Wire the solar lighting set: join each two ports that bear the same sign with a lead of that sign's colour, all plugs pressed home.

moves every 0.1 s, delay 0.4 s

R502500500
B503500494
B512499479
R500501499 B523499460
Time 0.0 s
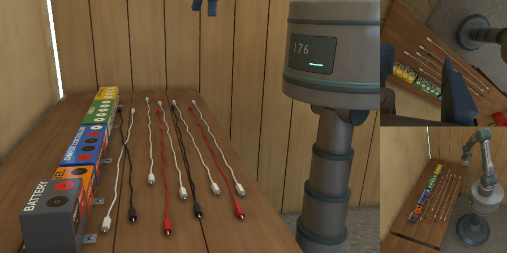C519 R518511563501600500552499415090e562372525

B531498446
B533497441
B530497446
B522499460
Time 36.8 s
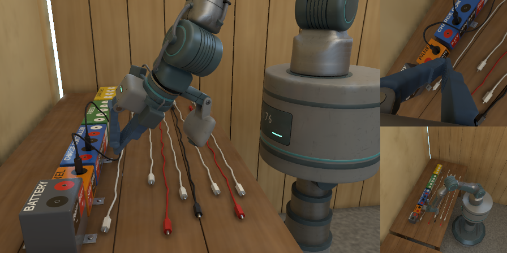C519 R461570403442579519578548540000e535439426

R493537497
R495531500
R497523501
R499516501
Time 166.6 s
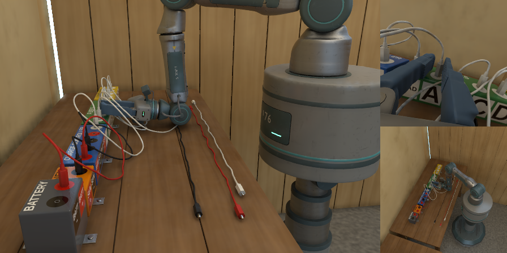C519 R427575503404484477476502597020e493492517

R538494511507495491500
R543493515512491491500
R547489524518486491500
R549485532522483491500
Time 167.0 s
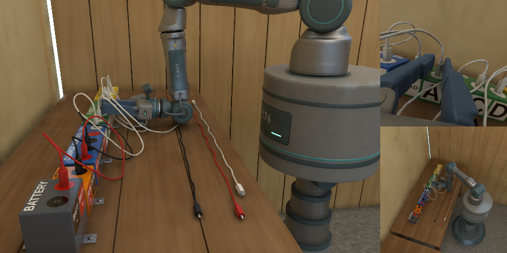C519 R430574504404488477476501597020e494490517

R547482541525481491500
R543483547526481490500
R537485552527481490500
R533487556527482490500
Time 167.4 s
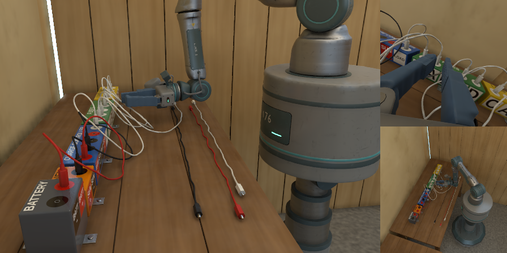C519 R447570511407506463463487592017e504476533

R529490560527482490500
R527494563528482489500
R525500565528482489500
R523504565528483489500
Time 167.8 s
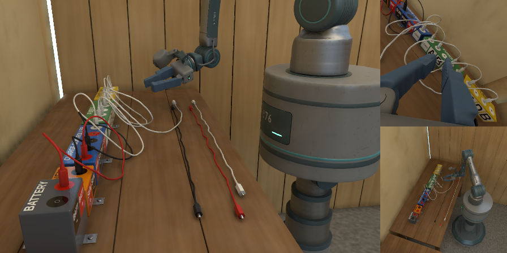C519 R464564530421533447438464570017e527454547

R521512565528483489500
R520518565528482489500
R519529561528482488500
R517537555526483488500
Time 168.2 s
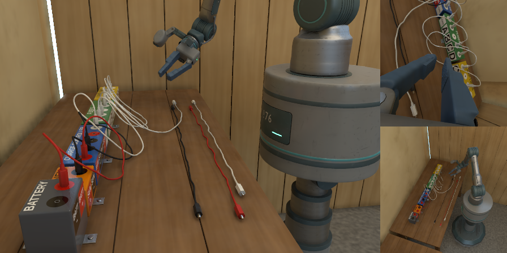C519 R474562556442562448419454536017e540442549

R512539539521487490500
R507535523516490493500
R503522509
R501508503505498499500
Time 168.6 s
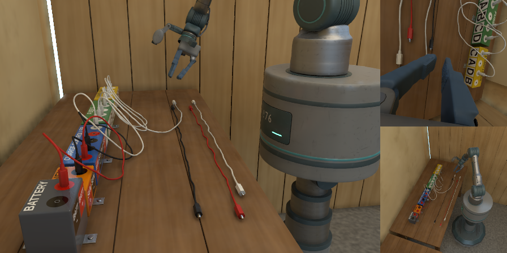C519 R482571581464586464408461497017e541444551

hold
R501500500
hold
hold
